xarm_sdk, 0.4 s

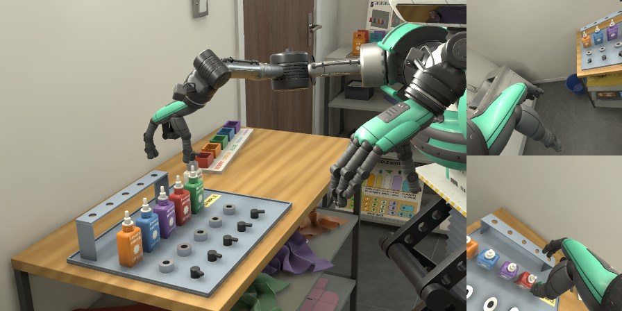R 641 -133 175, 1 0 -100, 82 -58 1, 69, tips 15 7 124, 23 92 125, 7 90 125, -10 40 66, -22 39 59. L 370 364 274, 0 0 -100, -100 0 0, 96, tips 15 12 123, 21 -106 124, 4 -106 125, -13 -107 122, -28 -104 102. Base. Camera 694 1148 636, -14 -93 -34, -99 16 -3
right.set_servo_cartesian([641.5, -133.5, 175.0, 179.5, 0.0, 54.6])
right.set_gripper_position(615)
right.move_thumb(15.1, 6.8, 124.3)
right.move_index(23.3, 92.2, 125.5)
right.move_middle(6.5, 90.3, 125.3)
right.move_ring(-9.8, 40.2, 65.9)
right.move_little(-21.6, 39.4, 59.2)
left.set_servo_cartesian([370.2, 363.6, 274.4, 180.0, -0.1, -90.1])
left.set_gripper_position(850)
left.move_thumb(15.0, 12.0, 123.1)
left.move_index(21.1, -105.7, 124.2)
left.move_middle(3.9, -106.2, 125.3)
left.move_ring(-12.6, -106.9, 121.5)
left.move_little(-28.1, -104.4, 102.2)
base.move(0.0, 0.0, 0.0)

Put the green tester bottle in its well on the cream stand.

right.set_servo_cartesian([597.2, -189.2, 151.5, 180.2, -0.1, 54.1])
right.set_gripper_position(417)
right.move_thumb(15.0, 15.6, 124.3)
right.move_index(23.6, 78.2, 125.5)
right.move_middle(6.5, 78.8, 125.3)
right.move_ring(-9.9, 39.7, 65.3)
right.move_little(-21.4, 39.1, 59.3)
left.set_servo_cartesian([370.2, 363.5, 274.4, 180.0, 0.0, -90.0])
